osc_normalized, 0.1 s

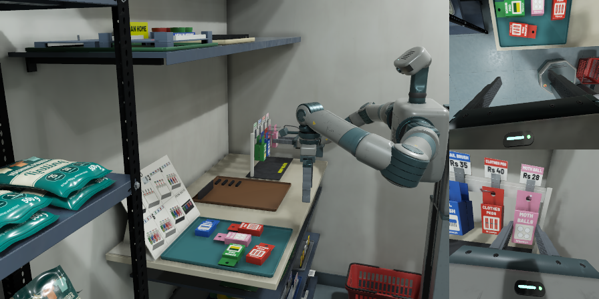R 696 -743 138, 100 -8 1, -8 -100 0, 57. L 443 458 268, 0 0 -100, 0 -100 0, 128. Base. Camera 381 1852 788, 23 -94 -26, -97 -23 -2

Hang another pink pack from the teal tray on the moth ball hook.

[0.001, 0.002, -0.004, 0.000, 0.000, 0.000, 0.14, 0.002, 0.000, -0.001, 0.000, 0.000, 0.000, -1.00, 0.000, 0.000, 0.000]
